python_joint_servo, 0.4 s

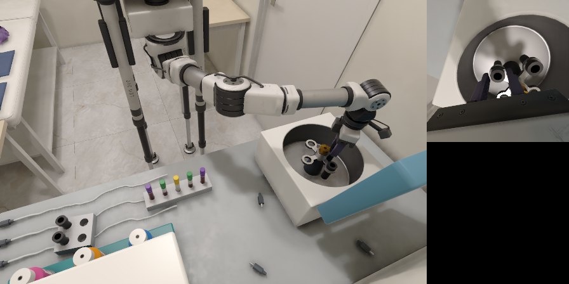R joints -11 103 -95 65 -76 91 29, 705 438 159, 0 0 -100, 72 -70 0, 37. Torso joints 590. Base. Camera 1017 -130 775, -59 24 -77, 35 94 3
arm.servo_j([-0.186, 1.795, -1.656, 1.132, -1.333, 1.591, 0.512])
arm.gripper.move(0.037)
torso.move(0.590)
base.move(0.000, 0.000, 0.000)

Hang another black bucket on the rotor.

arm.servo_j([-0.150, 1.853, -1.616, 1.154, -1.296, 1.644, 0.509])
arm.gripper.move(0.044)
